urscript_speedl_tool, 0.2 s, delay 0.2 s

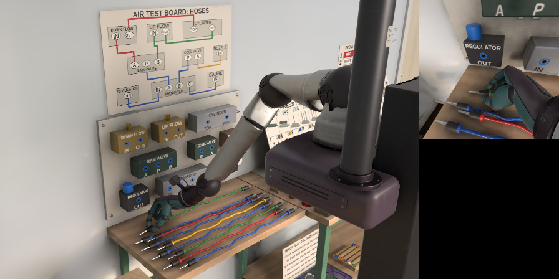R -183 740 1188, -50 79 -36, -59 -1 81, 9, tips 16 30 124, 15 64 126, 6 44 75, -10 40 66, -22 39 59. Base. Camera 1604, 0 35 94, 100 0 0

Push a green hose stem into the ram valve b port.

speedl(in_tool([0.006, -0.001, -0.004, 0.00, 0.00, 0.00]), a=5)
rq_move(232)
set_thumb([-0.005, -0.002, 0.000])
set_index([-0.005, 0.002, 0.002])
set_middle([0.000, 0.000, 0.000])
set_ring([0.000, 0.000, 0.000])
set_little([0.000, 0.000, 0.000])
set_base([0.000, 0.000, 0.00])
